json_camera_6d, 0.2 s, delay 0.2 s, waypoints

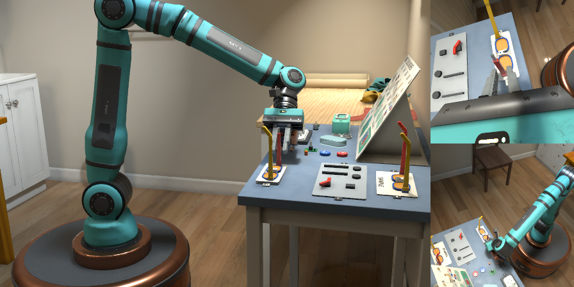R 179 14 1325, -18 87 -46, -95 -4 30, 20. Camera 432, -3 -96 -27
{"arm": {"position": [0.179, 0.014, 1.325], "rotation": [-0.242, -0.493, -0.836, -0.953, -0.041, 0.300], "gripper": 0.020}}

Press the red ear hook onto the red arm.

{"arm": {"position": [0.198, -0.011, 1.339], "rotation": [-0.238, -0.494, -0.836, -0.953, -0.047, 0.299], "gripper": 0.020}}
